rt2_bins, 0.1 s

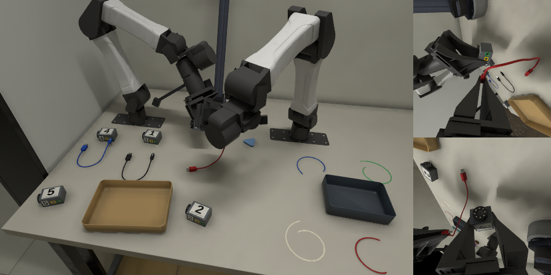R 173 -41 97, 36 48 -80, -76 -35 -55, 40. L 231 13 150, -52 -70 -49, 68 0 -73, 7. Camera 803 100 565, -76 -14 -63, -17 99 0

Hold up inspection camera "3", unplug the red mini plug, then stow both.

0 128 127 127 126 130 129 154 130 128 130 127 128 128 255
